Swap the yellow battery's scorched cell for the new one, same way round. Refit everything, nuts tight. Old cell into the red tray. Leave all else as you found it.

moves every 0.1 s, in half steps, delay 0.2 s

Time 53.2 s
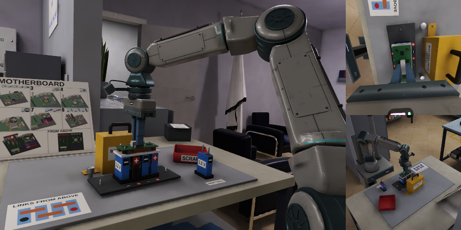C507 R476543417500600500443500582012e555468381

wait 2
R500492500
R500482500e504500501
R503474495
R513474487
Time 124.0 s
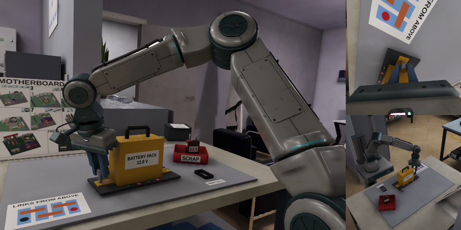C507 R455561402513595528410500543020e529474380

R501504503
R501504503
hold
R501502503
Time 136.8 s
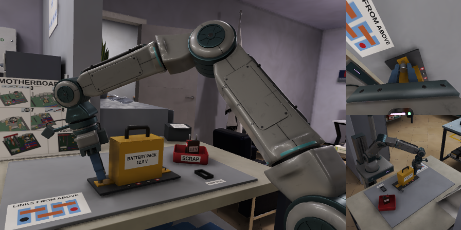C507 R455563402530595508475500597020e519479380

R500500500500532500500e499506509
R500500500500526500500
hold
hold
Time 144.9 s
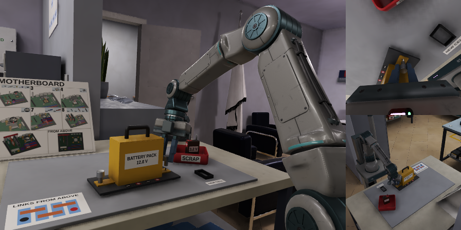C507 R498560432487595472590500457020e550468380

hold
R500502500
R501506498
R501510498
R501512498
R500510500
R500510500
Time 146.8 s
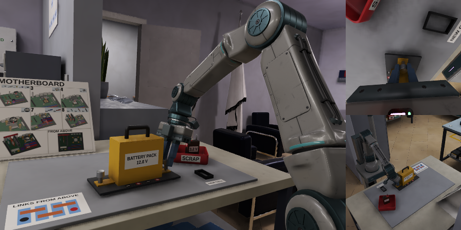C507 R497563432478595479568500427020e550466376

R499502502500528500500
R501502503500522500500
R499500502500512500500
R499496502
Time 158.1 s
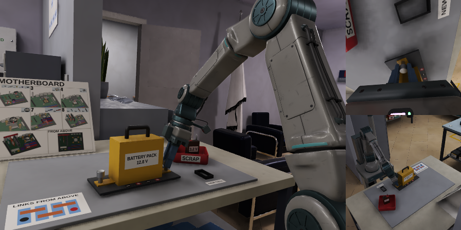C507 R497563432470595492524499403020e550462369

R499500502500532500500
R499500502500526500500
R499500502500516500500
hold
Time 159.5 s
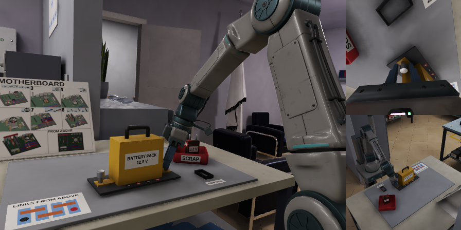C507 R497562432469595499502499400030e549461366

R503444499
R509426497
R522416493
R538414487
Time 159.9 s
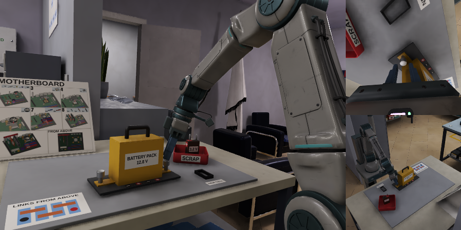C507 R498552432469595499502500400030e551458361

R549420485
R548434486
R539448488
R527466492500498500500
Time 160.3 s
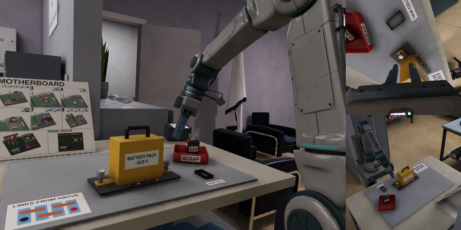C507 R507536429469595499502500400030e555455351

R518478495
R508490498
hold
hold
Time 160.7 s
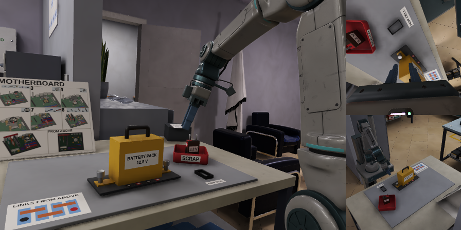C507 R511531428469595499503500400030e556454347

hold
hold
hold
hold
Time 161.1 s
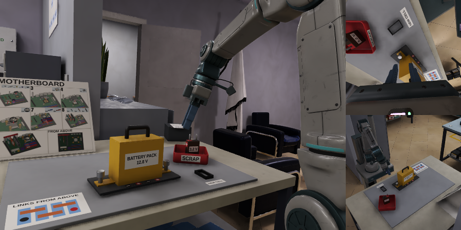C507 R511531428469595499503500400030e556454347

hold
hold
hold
hold
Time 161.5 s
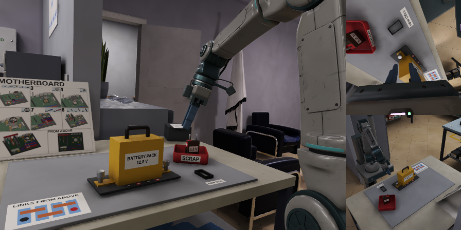C507 R511531428469595499503500400030e556454347

done
